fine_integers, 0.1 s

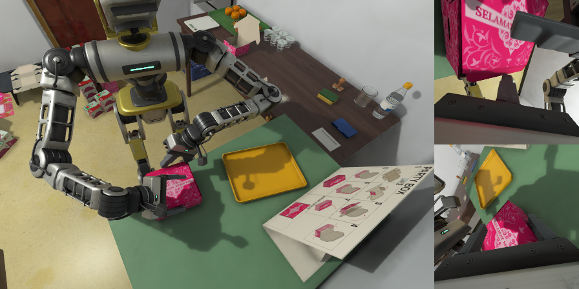R 477 17 929, -11 78 -62, 82 -28 -50, 88. L 355 -10 922, 5 -71 -71, 5 -70 71, 0. Base. Camera 735 -5 1570, -51 25 -82, 34 94 7
47743,1728,92893,-19742,-11163,-3989,8793,35456,-996,92228,23541,846,309,0,0,0,0

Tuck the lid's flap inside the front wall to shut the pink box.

47729,1733,92891,-19740,-11159,-3979,8790,35450,-931,91721,23565,849,308,9,-17,-2,2
